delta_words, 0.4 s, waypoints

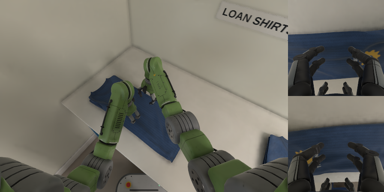R 23 707 472, -8 100 -3, 74 4 -67, 61, tips 19 -38 147, 18 39 147, -18 39 147, -18 -39 147. L -83 706 353, 2 100 7, -74 -4 67, 61, tips 19 39 147, 18 -38 147, -18 -38 147, -18 38 147. Base. Head 0 56. Camera 794, 0 83 56, 100 0 0

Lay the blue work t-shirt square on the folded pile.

R left 15 down 29 near 2 ccw 5 open 1t500500500i500500500m500500500r500500500 L right 14 down 29 away 15 ccw 5 tipright 1 open 1t500500500i500500500m500500500r500500500 B500500500 E499500
